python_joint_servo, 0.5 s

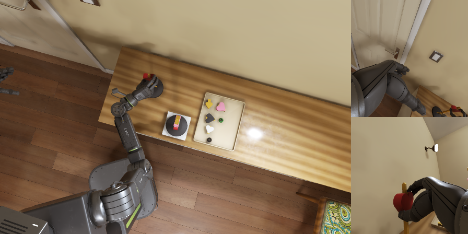R joints 7 11 -5 93 -81 -72 126, 531 -416 210, 70 -61 -37, -29 -72 63, 45, tips 13 11 104, 20 68 105, 6 68 105, -9 36 47, -18 35 43. L joints 78 41 -54 106 72 -64 96, 564 39 490, 2 -85 -53, -97 -15 20, 81, tips 13 10 103, 18 -89 104, 3 -89 105, -11 -90 102, -24 -88 86. Torso joints 811. Base. Camera 192 -432 1357, 12 -4 -99, -27 -96 1
right.servo_j([0.115, 0.184, -0.083, 1.615, -1.421, -1.256, 2.201])
right.gripper.move(0.045)
right.move_thumb(0.013, 0.011, 0.104)
right.move_index(0.020, 0.068, 0.105)
right.move_middle(0.006, 0.068, 0.105)
right.move_ring(-0.009, 0.036, 0.047)
right.move_little(-0.018, 0.035, 0.043)
left.servo_j([1.353, 0.710, -0.944, 1.857, 1.253, -1.121, 1.679])
left.gripper.move(0.081)
left.move_thumb(0.013, 0.010, 0.103)
left.move_index(0.018, -0.089, 0.104)
left.move_middle(0.003, -0.089, 0.105)
left.move_ring(-0.011, -0.090, 0.102)
left.move_little(-0.024, -0.088, 0.086)
torso.move(0.811)
base.move(0.000, 0.000, 0.000)

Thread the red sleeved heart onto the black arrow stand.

right.servo_j([0.163, 0.166, -0.139, 1.202, -1.539, -1.271, 2.585])
right.gripper.move(0.030)
right.move_thumb(0.015, 0.034, 0.100)
right.move_index(0.019, 0.056, 0.103)
right.move_middle(0.005, 0.056, 0.102)
